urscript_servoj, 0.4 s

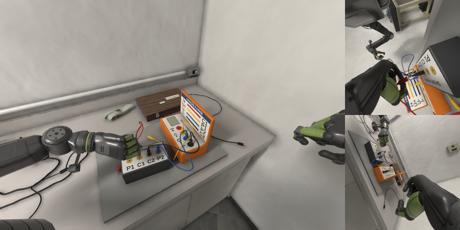R joints 47 46 2 132 -90 94 160, 385 -197 1191, 48 12 -87, 25 93 27, 14, tips 17 27 106, 17 68 108, 6 44 74, -10 40 66, -21 39 60. L joints 106 106 -120 132 149 -34 -154, 361 245 1061, 86 -36 -38, 37 93 -4, 1, tips 18 -35 106, 19 -56 108, 6 -45 62, -10 -44 56, -22 -42 51. Torso joints 459. Base. Camera 102 29 1439, 74 26 -63, 33 -94 0
servoj([0.8150, 0.8108, 0.0306, 2.2969, -1.5678, 1.6377, 2.8000]) # right
rq_move(218) # right
set_thumb([0.017, 0.027, 0.106]) # right
set_index([0.017, 0.068, 0.108]) # right
set_middle([0.006, 0.044, 0.074]) # right
set_ring([-0.010, 0.040, 0.066]) # right
set_little([-0.021, 0.039, 0.060]) # right
servoj([1.8521, 1.8558, -2.0922, 2.3105, 2.6038, -0.5850, -2.6823]) # left
rq_move(253) # left
set_thumb([0.018, -0.035, 0.106]) # left
set_index([0.019, -0.056, 0.108]) # left
set_middle([0.006, -0.045, 0.062]) # left
set_ring([-0.010, -0.044, 0.056]) # left
set_little([-0.022, -0.042, 0.051]) # left
set_torso([0.459])
set_base([0.000, 0.000, 0.0000])

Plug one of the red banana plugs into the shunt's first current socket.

set_thumb([0.017, 0.026, 0.107]) # right
set_index([0.017, 0.067, 0.107]) # right
set_middle([0.006, 0.044, 0.073]) # right
set_ring([-0.010, 0.040, 0.065]) # right
servoj([1.8521, 1.8555, -2.0916, 2.3101, 2.6035, -0.5857, -2.6813]) # left
rq_move(255) # left
set_thumb([0.019, -0.046, 0.101]) # left
set_index([0.021, -0.045, 0.101]) # left
set_middle([0.006, -0.046, 0.063]) # left
set_ring([-0.010, -0.043, 0.055]) # left
set_base([0.000, 0.000, 0.0003])
